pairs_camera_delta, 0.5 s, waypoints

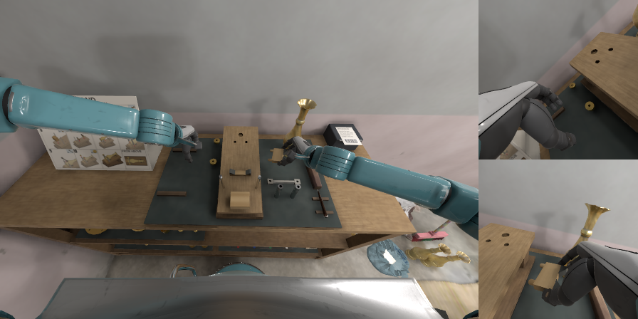R 157 -13 585, -43 36 83, 30 -81 51, 33, tips 16 16 124, 15 83 126, 6 44 63. L -167 -29 564, 0 62 79, -1 79 -62, 60, tips 15 -9 124, 24 -84 125, 6 -84 125. Base. Head 0 52. Camera 580, 0 -61 -79

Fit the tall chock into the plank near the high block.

R: position x=-37 y=-20 z=-77 rotation rx=-0.4 ry=+2.8 rz=-33.0 grip=-15 thumb thumb_x=+0 thumb_y=+11 thumb_z=-1 index index_x=+1 index_y=-13 index_z=-1 middle middle_x=+0 middle_y=+0 middle_z=+0 | L: position x=+0 y=+0 z=-1 grip=-1 thumb thumb_x=+0 thumb_y=+0 thumb_z=+0 index index_x=-1 index_y=+1 index_z=+0 middle middle_x=+0 middle_y=+0 middle_z=+0 | base forward=+0 left=+0 turn_left=+0.0
